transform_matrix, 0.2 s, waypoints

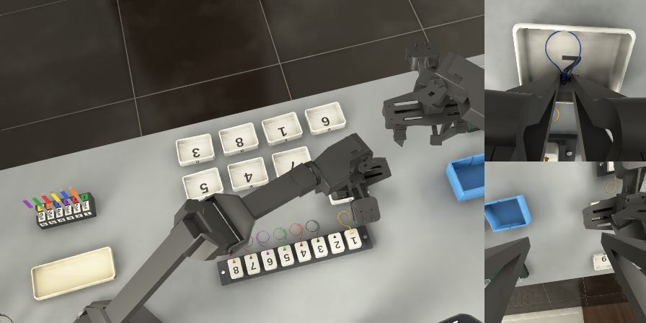R 323 -140 252, 2 0 -100, -1 100 0, 66. L 334 -28 16, 1 1 -100, 12 -99 -1, 10. Camera -187 139 1228, 46 3 -89, -8 -99 -8
right matrix: -1.000 -0.009 0.020 0.323 -0.009 1.000 -0.001 -0.140 -0.020 -0.002 -1.000 0.252; gripper: 0.066
left matrix: 0.993 0.117 0.012 0.334 0.117 -0.993 0.010 -0.028 0.013 -0.008 -1.000 0.016; gripper: 0.010

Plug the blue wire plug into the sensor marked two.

right matrix: -1.000 -0.009 0.019 0.323 -0.009 1.000 -0.001 -0.140 -0.019 -0.001 -1.000 0.251
left matrix: 0.993 0.119 0.007 0.334 0.119 -0.993 0.008 -0.027 0.008 -0.007 -1.000 0.016; gripper: 0.000
